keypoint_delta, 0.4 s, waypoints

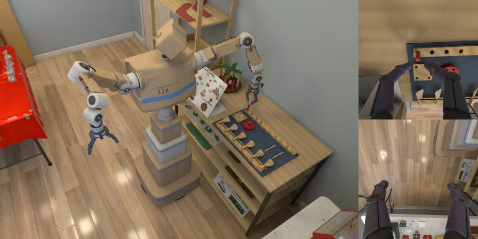R -376 1070 832, 0 100 0, 86 0 52, 126, tips 0 -74 146, 0 74 147. L 558 1290 1451, 0 100 0, 51 0 -86, 26, tips 0 22 146, 0 -21 147. Base. Camera 1417, 1 72 70, 100 -2 0

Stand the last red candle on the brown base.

R500500500500500500500500500i500500500 L501542502497499503502499496t500499500i500501500 B500500500
